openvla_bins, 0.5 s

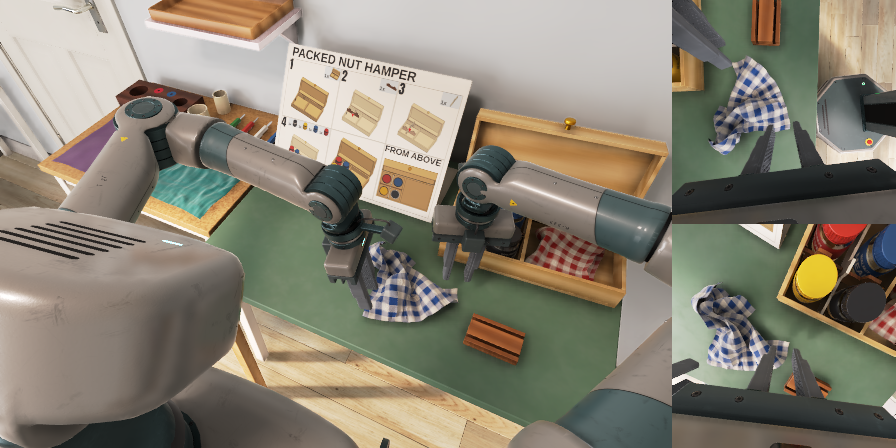R 238 96 857, 4 66 75, 99 7 -11, 29. L 61 133 832, 25 69 68, -30 73 -62, 34. Base. Camera 1569, -5 -66 -75

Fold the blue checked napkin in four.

130 148 150 128 128 128 59 132 150 149 128 128 128 68 128 128 128
